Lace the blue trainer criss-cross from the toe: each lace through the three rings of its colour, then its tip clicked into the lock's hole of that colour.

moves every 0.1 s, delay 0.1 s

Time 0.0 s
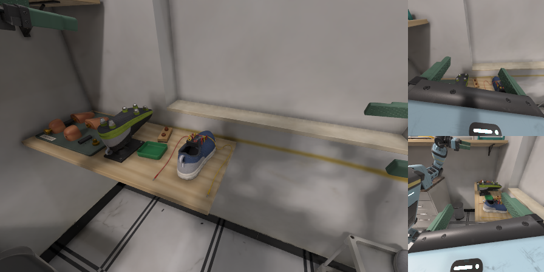C534 R564534298409509541539477589110e614590227 L430498346535515593588529462110e361544273 E522533

hold
R500497500 L500497500
R500490499e504487496 L500490499e500491499
R499481499501500500500e506476493 L499481498501500500500e499483497
R500475499e506470494 L499474497e499475496
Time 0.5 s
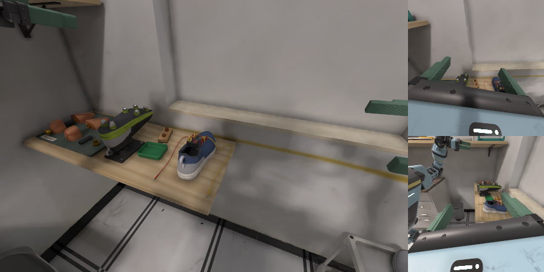C534 R564533299409508541539476589110e616588227 L430496346535514593588529462110e361544273 E522533

R500474499e504470496 L500474499e499472495
R500475499e502471496 L500475499e498472494
R500477500e501473495 L500478499e498474494
R499479500e500474495 L500478499e498475493
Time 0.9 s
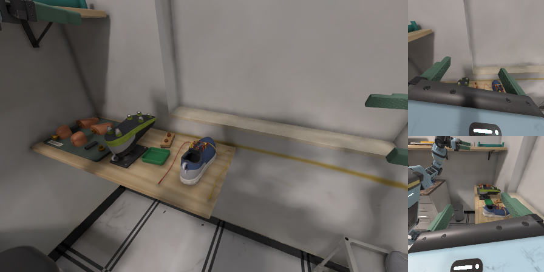C534 R565532302409508541539476589110e618586229 L431495349535513593588529463110e362541274 E522533

R500481500e499475495 L500481501e498475493
R501483501e499476493 L500483501e497476493
R501490502e498479491 L501489503e497481494
R500499502499500500500e499488492 L502498504499500500500
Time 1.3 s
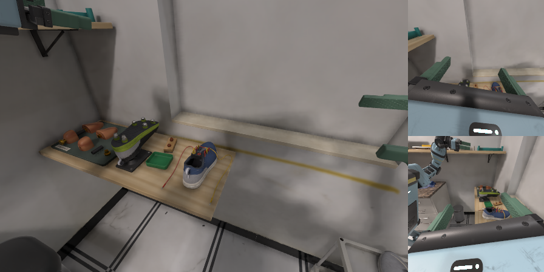C534 R567535307409508541539476589110e620586230 L433499354535514593588529463110e362542276 E522533

hold
R500503501
L499498499
hold
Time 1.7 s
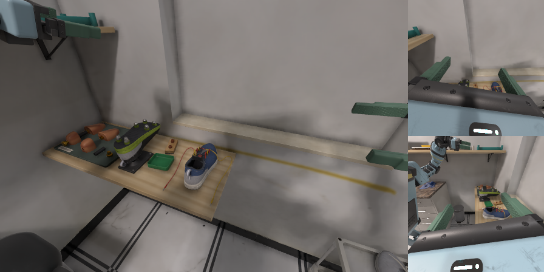C534 R568537308409508541539477589110e620587230 L434501355535515593588528462110e363542277 E522533

hold
L500500500
L500502501
L500506503499500501500
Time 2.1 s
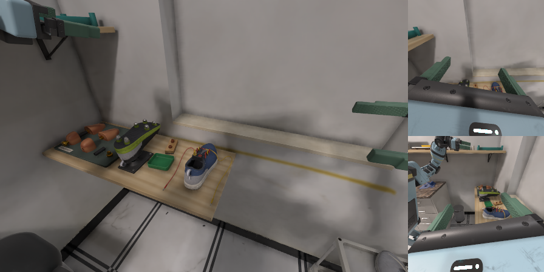C534 R568537308409508541539477589110e620587230 L434501356535514593588528462110e363543277 E522533

L501510505498501501500
L502513507498501501500
L502516508497502501500
L503519508496502501500
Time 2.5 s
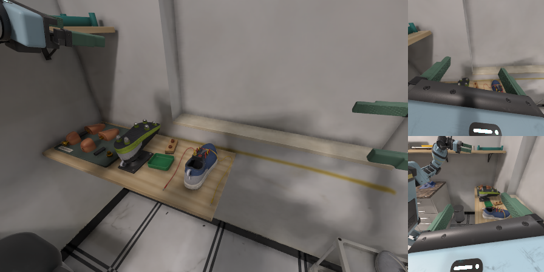C534 R568537308409508541539477589110e620587230 L435507358536518591587529460110e363545278 E522533

L505523509496502501500
Re500500500 L508526510496503502500e503513507
L511529510496504502500e504515508
L515532511495505502500e505516511
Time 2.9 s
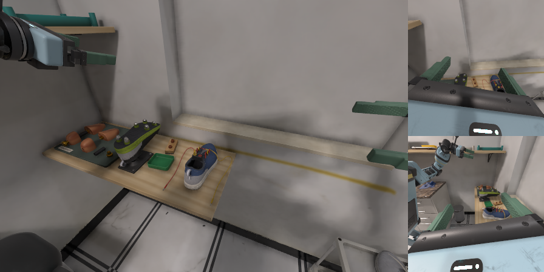C534 R568537308409508542539477589110e620587230 L438518362540524588584528454110e364550280 E522533

L517536510494506503500e506516511
L520534508495506503500e506516511
L524536507495507503500e508514512
L528537505495508504500e510514514
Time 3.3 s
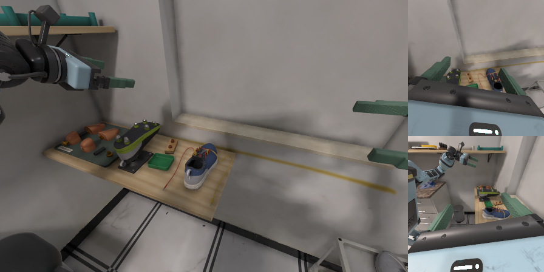C534 R568537308409509541539477589110e620587230 L447534366547534582578528444110e367557286 E522533

L531537503495509505500e511513515
L536539501495510505500e512513516
L538536498496511505500e513511516
L540536494497512506500e514510516
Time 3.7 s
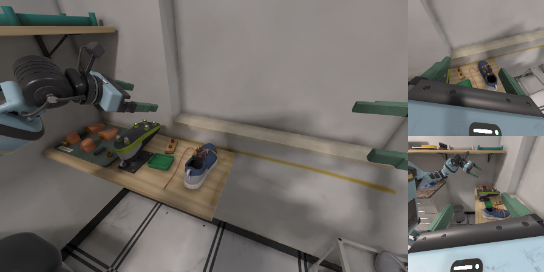C534 R568537308409508541539477589110e620587230 L462550366555543572567529432110e373563292 E522533

L541536491497512507500e515509517
L542534489498513507500e518507518
L542533487498513507500e517505517
L540532484499513507500e517503516
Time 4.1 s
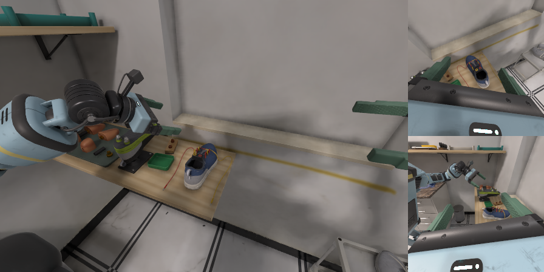C534 R568537308409508541539477589110e620587230 L480565361563551559549533419110e380566300 E522533

L538531482499513507500e516502515
L536529480499513508500e519500516
L533527480500513508500e518498515
L530527480501513508500e517497513
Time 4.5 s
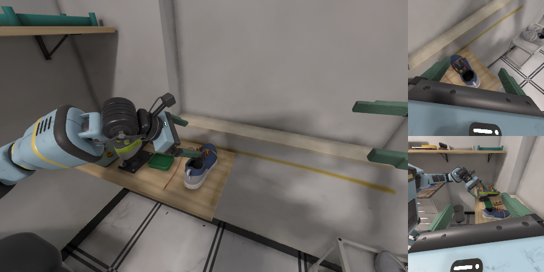C534 R568537308409508541539477589110e620587230 L496578353566559546528537412110e388566307 E522533

L527525480501512508500e517496513
L523522481501510507500e514495511
L519522482501510507500e514496510
L517518483501509507500e512496509
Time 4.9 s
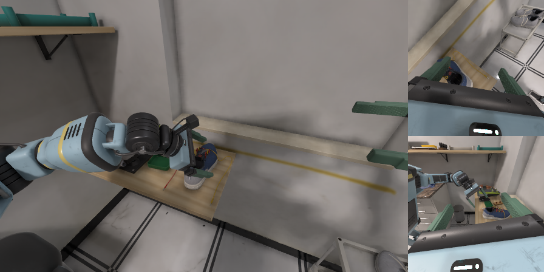C534 R568537308409508541539477589110e620587230 L506589344566566536509541409110e395565312 E522533

L514517485501508506500e512495508
L511515487502507505500e509494506
L508513489501506505500e509495506
L506510491501505504500e506496504
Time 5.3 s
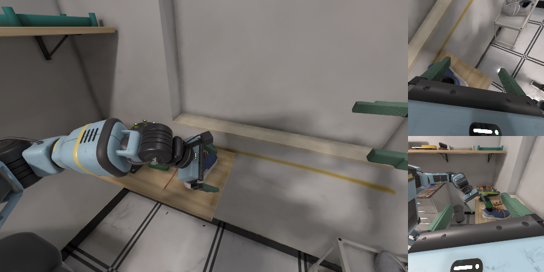C534 R568537308409508541539477589110e620587230 L511596338564570531495543410110e399562315 E522533

L504508494501504503500e504498503
L503505496e503498502
L501504498500501501500
hold
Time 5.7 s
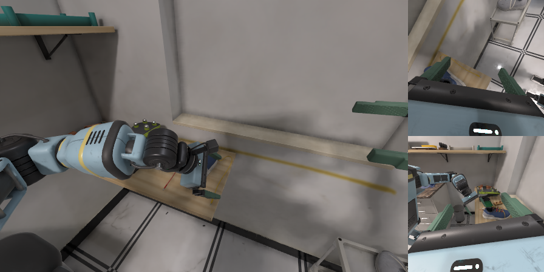C534 R568537308409508541539477589110e620587230 L512598336563572529491544411110e401561316 E522533

hold
hold
B502502500
B505505500
B510510501
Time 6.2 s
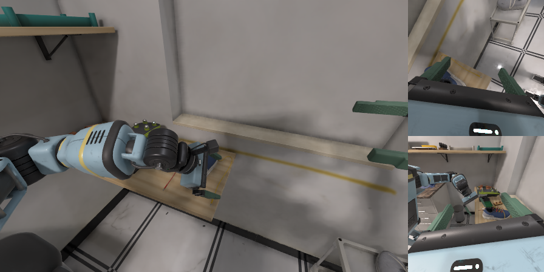C534 R568537308409508542539477589110e620587230 L512598336563572529490544411110e401561316 E522533

B515514502
B520519502
L500501501 B525523502
B529527502
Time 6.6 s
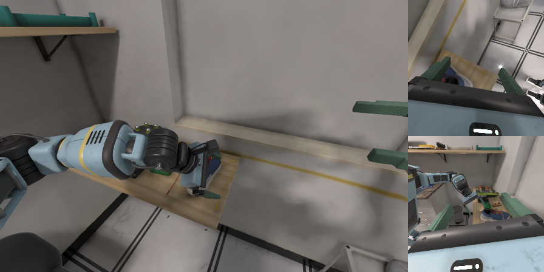C534 R568537308409508542539477589110e620587230 L512598336563572529491544411110e401561316 E522533

B531530502
B534532503
B536534503
B538536503
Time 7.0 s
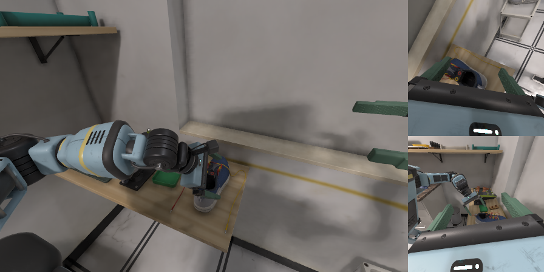C534 R568537308409508542539477589110e620587230 L512598336563572529490544411110e401561316 E522533

B539537503
B539537503
B539537503
B538536503
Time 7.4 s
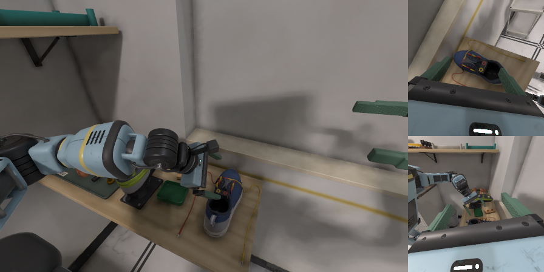C534 R568537308409509541539477589110e620587230 L512598336563572529490544411110e401561316 E522533

B537535503
B534533503
B532530503
B529527503
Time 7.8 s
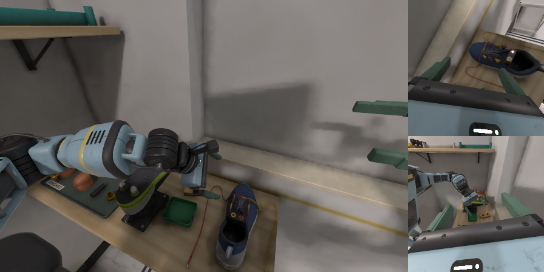C534 R568537308409509541539477589110e620587230 L512598336563572529491544411110e401561315 E522533

B525524502
B521520501
B516515501
B511511501
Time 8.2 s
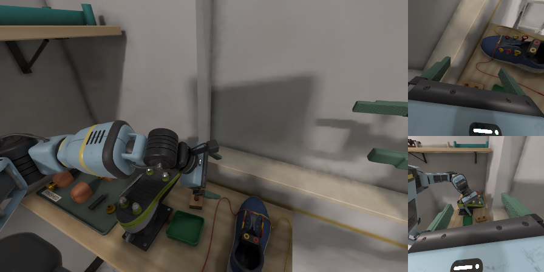C534 R568537308409509541539477589110e620587229 L512598336563572529491544411110e401561315 E522533

B507506501
hold
hold
hold
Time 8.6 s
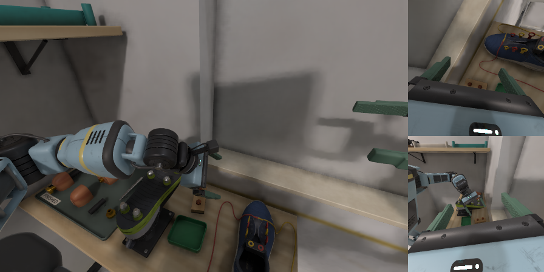C534 R568537308409508541539477589110e620587230 L512598336563572529490544411110e401561315 E522533

hold
hold
hold
hold
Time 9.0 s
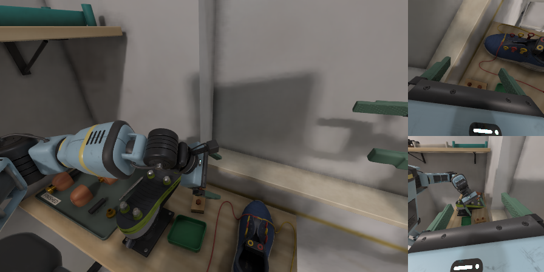C534 R568537308409508541539477589110e620587230 L512598336563572529490544411110e401561316 E522533

hold
E496504
E476522
E448549
E424571
